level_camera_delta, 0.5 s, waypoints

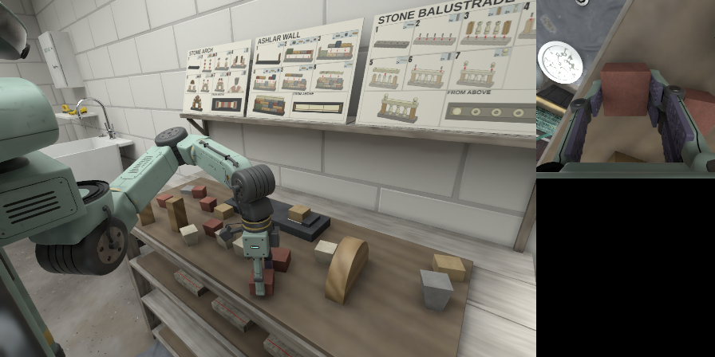R -44 449 491, 0 100 0, 11 0 99, 49. Base. Camera 498, -2 37 93, 100 7 0

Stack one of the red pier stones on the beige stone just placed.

R517434539500515500494 B500500500
